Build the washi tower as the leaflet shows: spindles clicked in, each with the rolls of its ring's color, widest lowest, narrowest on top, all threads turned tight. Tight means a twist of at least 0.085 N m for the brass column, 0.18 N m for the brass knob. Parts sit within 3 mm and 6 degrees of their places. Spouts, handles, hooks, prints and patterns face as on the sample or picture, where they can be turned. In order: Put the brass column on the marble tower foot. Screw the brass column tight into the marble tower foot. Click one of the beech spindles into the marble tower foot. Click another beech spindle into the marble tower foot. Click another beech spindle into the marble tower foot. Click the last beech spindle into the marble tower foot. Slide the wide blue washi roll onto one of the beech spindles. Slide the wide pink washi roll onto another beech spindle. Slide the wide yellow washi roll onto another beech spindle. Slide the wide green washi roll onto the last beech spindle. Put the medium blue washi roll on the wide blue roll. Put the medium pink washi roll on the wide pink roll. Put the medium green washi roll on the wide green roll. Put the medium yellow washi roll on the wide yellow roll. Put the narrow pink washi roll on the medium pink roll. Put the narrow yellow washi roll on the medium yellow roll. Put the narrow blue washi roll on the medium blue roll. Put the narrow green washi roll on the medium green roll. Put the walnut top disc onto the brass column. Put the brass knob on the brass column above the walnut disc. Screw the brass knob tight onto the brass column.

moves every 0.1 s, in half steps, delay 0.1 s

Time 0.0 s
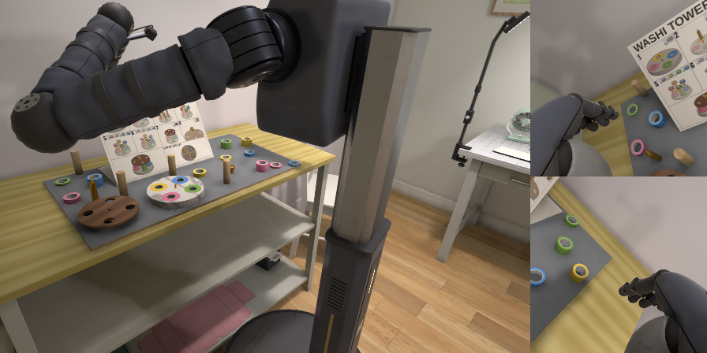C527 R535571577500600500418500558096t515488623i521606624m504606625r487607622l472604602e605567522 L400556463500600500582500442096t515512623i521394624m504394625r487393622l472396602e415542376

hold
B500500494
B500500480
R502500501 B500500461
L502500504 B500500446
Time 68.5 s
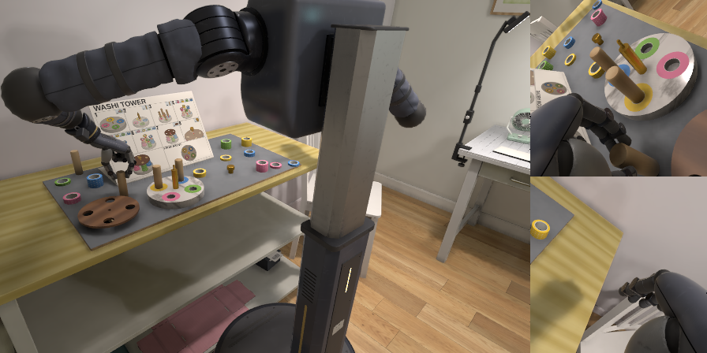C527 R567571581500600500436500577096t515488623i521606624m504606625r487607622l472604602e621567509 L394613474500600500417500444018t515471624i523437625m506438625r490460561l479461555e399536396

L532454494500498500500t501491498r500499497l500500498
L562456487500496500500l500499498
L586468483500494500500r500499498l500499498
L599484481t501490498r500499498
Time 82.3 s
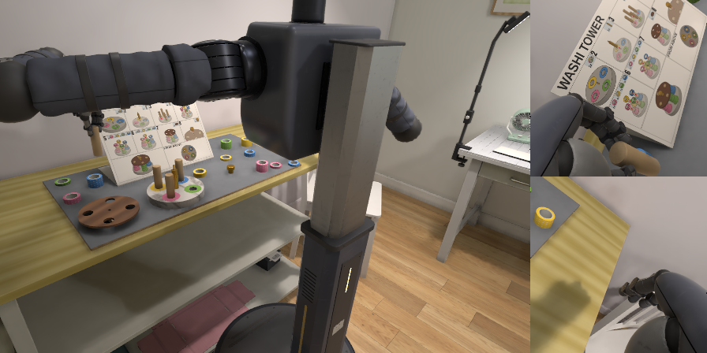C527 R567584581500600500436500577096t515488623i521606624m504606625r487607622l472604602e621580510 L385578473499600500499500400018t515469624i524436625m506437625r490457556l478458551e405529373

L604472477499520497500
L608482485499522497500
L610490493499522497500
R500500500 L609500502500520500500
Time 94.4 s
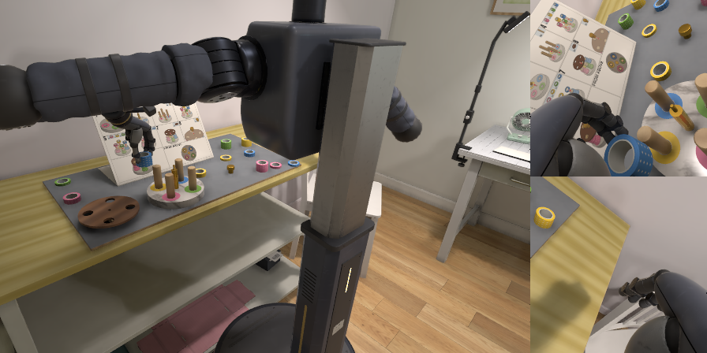C527 R567584581500600500436500577096t515488623i521606624m504606625r487607622l472604602e621580509 L418596476500600500475500403041t515481624i524425625m506426625r490459558l478459553e403533376

L577492576501538498500
L562504571500532500500
L544510558500526500500
L526516537500518500500
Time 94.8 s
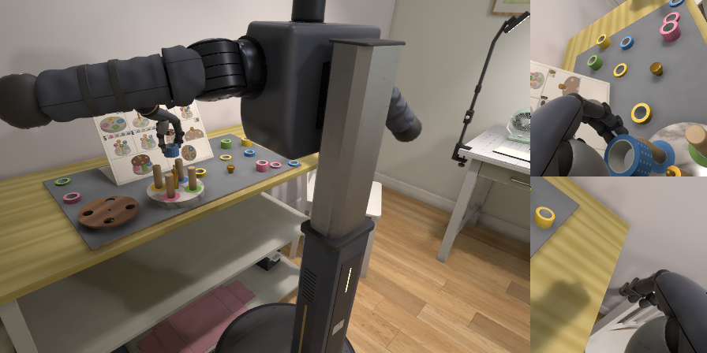C527 R567584581500600500436500577096t515488623i521606624m504606625r487607622l472604602e620580509 L432596491500600500452500412041t515481624i524425625m506426625r490459558l478459553e397539395

L513516520501510498500
L505510508
hold
hold
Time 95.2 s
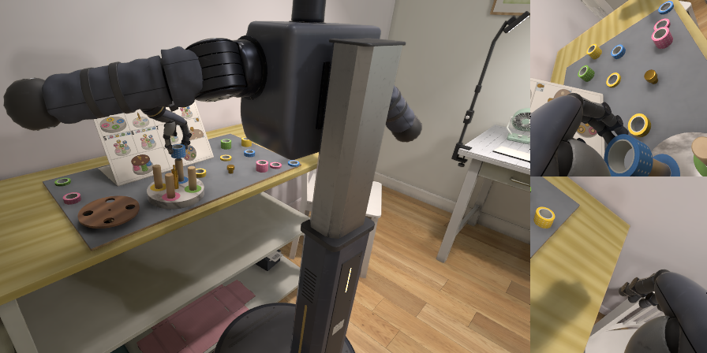C527 R567584581500600500436500577096t515488623i521606624m504606625r487607622l472604602e620580509 L434599494500600500448500414041t515481624i524425625m506426625r490459558l478459553e396541399

hold
L498506499
L498512499
L498516499
L498520499
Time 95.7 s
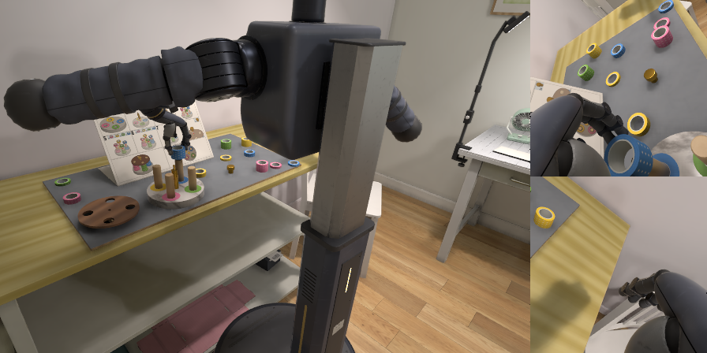C527 R567584581500600500436500577096t515488623i521606624m504606625r487607622l472604602e620580509 L434600493501600500448500414041t515481624i524425625m506426625r490459558l478459553e397542399

L500526500
L500532500
L500540500
L500546500
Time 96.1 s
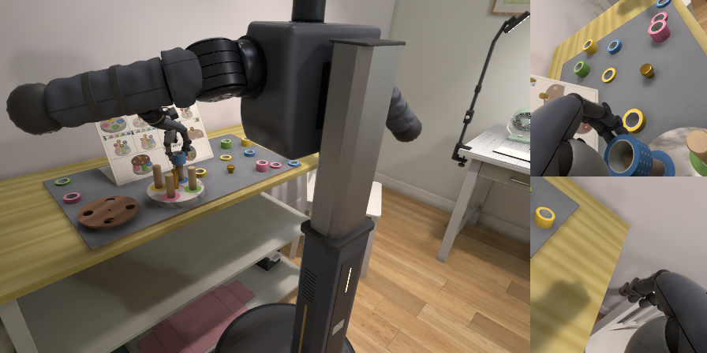C527 R567584581500600500436500577096t515488623i521606624m504606625r487607622l472604602e620580509 L433606493501600500448500414041t515481624i524425625m506426625r490459558l478459553e397545399

L500548500
L500546500
L501540498e502510508
L501532498
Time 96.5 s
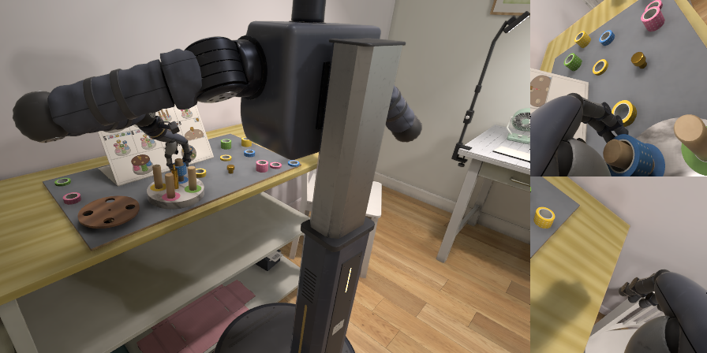C527 R567584581500600500436500577096t515488623i521606624m504606625r487607622l472604602e620580509 L433617493501600500448500414041t515481624i524425625m506426625r490459558l478459553e398548400

L500518500
L500510500t501494499m500503499r500499500
L500504500t500498500i500501500m500501500
L500502500500502500500t500501500i500499500m500499500r500501500
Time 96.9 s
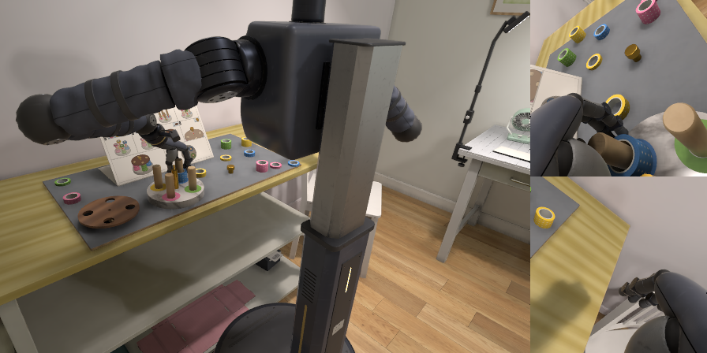C527 R567584581500600500436500577096t515488623i521606624m504606625r487607622l472604602e620580509 L433621493500600500448500414041t515482624i524425625m506426625r490458558l478459553e398549401

Lt500502500i500498500m500498500r500501500
Lt500503500i500496500m500496500
Lt500504500i500495500m500495500
Lt500504500m500495500r500500503l500502502
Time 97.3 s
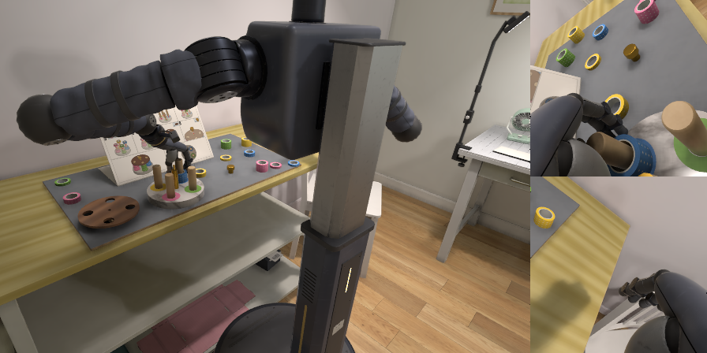C527 R567584581500600500436500577096t515488623i521606624m504606625r487607622l472604602e620580509 L433621493501600500448500415047t515484624i524422625m506423625r491459558l478459553e398549401

Lr500501504l500501504
L500496500
L500478500l500500502
L500458500r500500502l500500502
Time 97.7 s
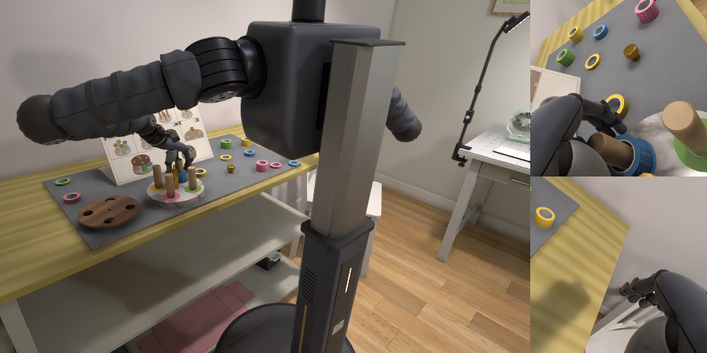C527 R567584581500600500436500577096t515488623i521606624m504606625r487607622l472604602e620580509 L433620493501600500448500415053t515488624i524419625m506419625r491460562l478460556e398549401

L500434500
L504420500t500503500i499497500m500498500r500500502
L520418510500498500500r499500502l501500501
L540428523498494499500t500502500m500498500r499500503l501501502
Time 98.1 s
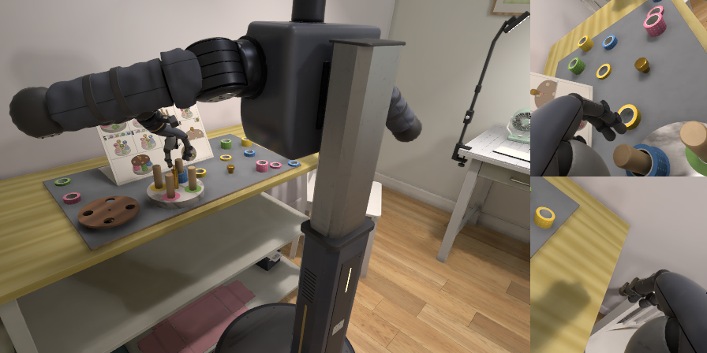C527 R567584581500600500436500577096t515488623i521606624m504606625r487607622l472604602e620580509 L434605494500600500448500415056t515489624i524418625m506418625r491460564l478460558e397544400

L564454537498492499500i500499500
L584482547500490500500r500500501e497512581
L593500551500490500500
L595506552500490500500
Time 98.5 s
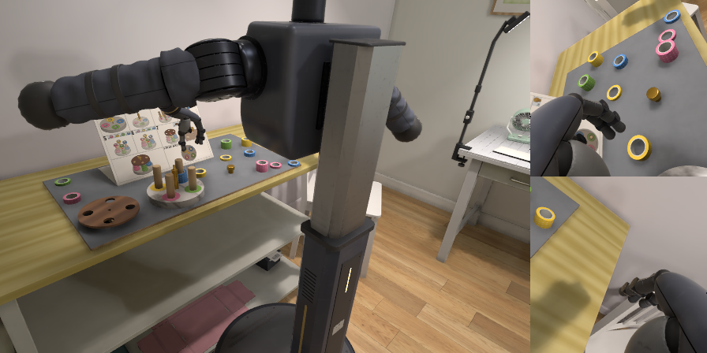C527 R567584581500600500436500577096t515488623i521606624m504606625r487607622l472604602e620580509 L449597502500600500453500412059t515490624i523416625m507416625r490460566l479461560e396546416

L593512551500490500500
L591516550500490500500
L591520550500490500500
L591524550502490501500
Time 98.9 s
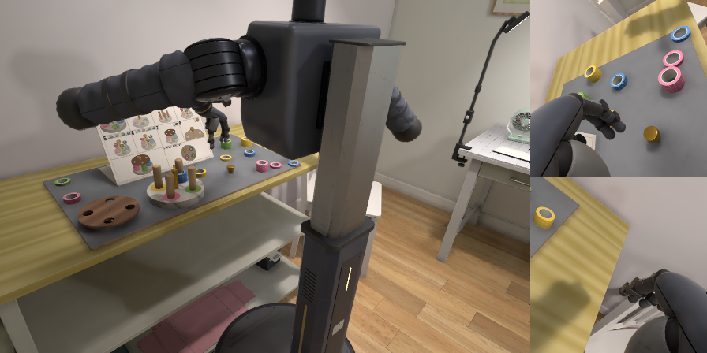C527 R567584581500600500436500577096t515488623i521606624m504606625r487607622l472604602e620580509 L469600513500600499460499408059t515490624i523416625m507416625r490460566l479461560e403555438

L590528549502490501500
L588530548500490500500e564540582
L586536547501490498500e569538574
L583540545502490501500e571538563
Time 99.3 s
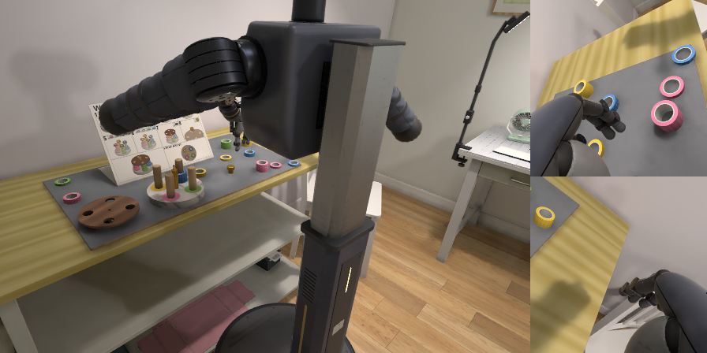C527 R567584581500600500436500577096t515488623i521606624m504606625r487607622l472604602e620580509 L488606524500600499467499406059t515490624i523416625m507416625r490460566l479461560e416564456

L569542536502492501500e565536547
L550540526500494500500e550530529
L528532515501494498500e531520515
L513522506e517514503
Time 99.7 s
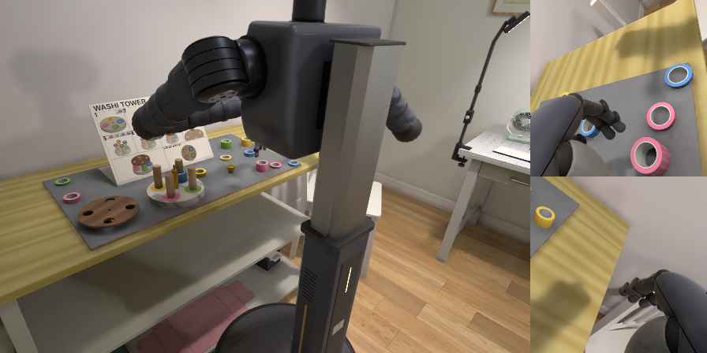C527 R567584581500600500436500577096t515488623i521606624m504606625r487607622l472604602e620580509 L502615531500600499472499404059t515490624i523416625m507416625r490460566l479461560e428570463

L503512502
hold
hold
hold
